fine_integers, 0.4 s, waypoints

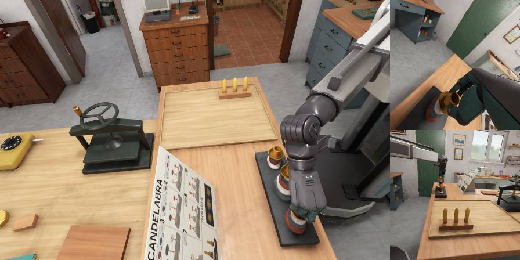R 445 633 941, -1 -1 -100, -24 97 0, 19, tips 12 28 121, 24 62 123, 5 62 121, -9 30 74, -17 31 65. Base. Camera 650 913 1532, 17 -67 -72, -98 -15 -9
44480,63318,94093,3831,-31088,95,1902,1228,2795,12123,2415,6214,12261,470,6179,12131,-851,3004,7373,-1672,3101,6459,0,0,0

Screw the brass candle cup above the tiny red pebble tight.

44390,63306,94150,-9708,-29877,52,426,1949,5508,11028,2101,4830,11860,596,5098,11739,-838,2835,6757,-1636,3012,5908,-19,15,-1
